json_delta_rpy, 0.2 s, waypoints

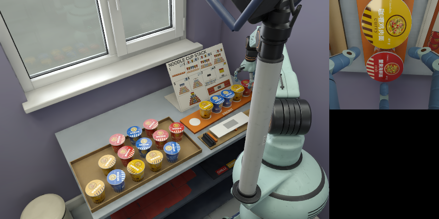R 510 -429 114, 1 -1 -100, 89 -45 1, 91, tips 0 -54 147, 46 27 146, -46 27 147. Base. Camera -333 659 1014, 65 -39 -65, -55 -84 -4

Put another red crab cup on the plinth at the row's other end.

{"arm": {"position": {"x": -4.1, "y": 40.4, "z": 10.0}, "rotation": {"roll": 0.0, "pitch": 0.0, "yaw": 1.0}, "thumb": {"thumb_x": 0.0, "thumb_y": -0.2, "thumb_z": -0.1}, "index": {"index_x": -0.2, "index_y": 0.0, "index_z": 0.0}, "middle": {"middle_x": -0.1, "middle_y": 0.2, "middle_z": 0.0}}}
